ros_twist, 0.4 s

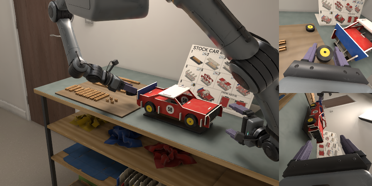R 396 -205 130, 8 100 0, 0 0 100, 94. L 255 327 98, 88 -12 -47, -12 -99 3, 55. Base. Camera -360 -893 610, 44 82 -37, 88 -47 0

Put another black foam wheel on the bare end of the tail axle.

right_twist: {linear: {x: 0.000, y: 0.000, z: 0.000}, angular: {x: 0.00, y: 0.00, z: 0.00}}
right_gripper: {position: 0.094}
left_twist: {linear: {x: 0.076, y: -0.023, z: 0.075}, angular: {x: -0.32, y: 0.59, z: -0.04}}
left_gripper: {position: 0.048}
cmd_vel: {linear: {x: 0.000, y: 0.000}, angular: {z: 0.000}}
